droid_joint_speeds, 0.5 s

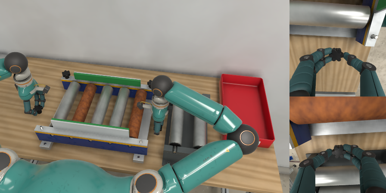R joints 119 88 -56 127 115 -101 72, 396 -225 65, 1 1 -100, 100 0 1, 25, tips 0 -22 145, 12 21 146, -12 21 146. L joints 122 93 -54 125 -60 106 -113, 383 257 103, -1 0 -100, -100 -1 1, 25, tips 0 21 145, 12 -21 146, -12 -20 146. Torso joints 308. Base. Camera -211 -262 920, 66 10 -74, 15 -99 1

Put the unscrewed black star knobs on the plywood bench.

[-0.15, 0.00, -0.05, 0.07, -0.15, 0.13, -0.01, 0.92, 0.000, 0.000, 0.000, 0.000, 0.000, 0.000, 0.000, 0.000, 0.000, -0.31, 0.02, -0.09, 0.13, -0.30, -0.29, -0.07, 0.92, 0.000, -0.002, -0.001, 0.000, 0.004, 0.000, 0.000, 0.001, 0.000, 0.000, 0.000, 0.000, 0.000]
